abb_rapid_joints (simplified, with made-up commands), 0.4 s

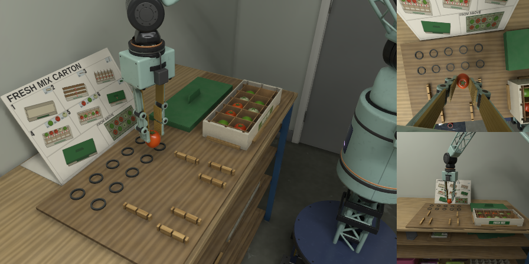R joints -42 41 92 0 46 57, 650 570 154, 1 2 -100, -25 -97 -2, 39. Torso joints 147. Base. Camera 161 1184 695, 39 -72 -58, -88 -48 1
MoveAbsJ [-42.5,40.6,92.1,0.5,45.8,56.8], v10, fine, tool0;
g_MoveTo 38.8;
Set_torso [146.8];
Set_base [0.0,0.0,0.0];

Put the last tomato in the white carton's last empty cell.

MoveAbsJ [-38.9,35.6,103.0,0.1,41.4,35.8], v300, fine, tool0;
g_MoveTo 34.3;
Set_base [-0.1,0.0,0.0];
